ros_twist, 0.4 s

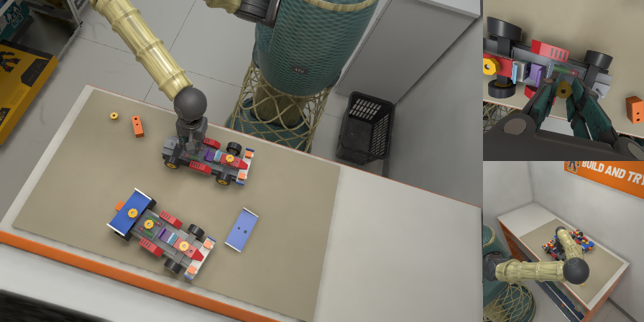R 563 -272 110, 0 1 -100, -3 -100 -1, 23. Base. Camera 1020 -96 1083, -42 -1 -91, -26 96 11

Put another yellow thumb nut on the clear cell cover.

twist: {linear: {x: -0.001, y: 0.002, z: -0.015}, angular: {x: -0.02, y: -0.02, z: 0.00}}
gripper: {position: 0.000}
cmd_vel: {linear: {x: 0.000, y: 0.000}, angular: {z: 0.000}}
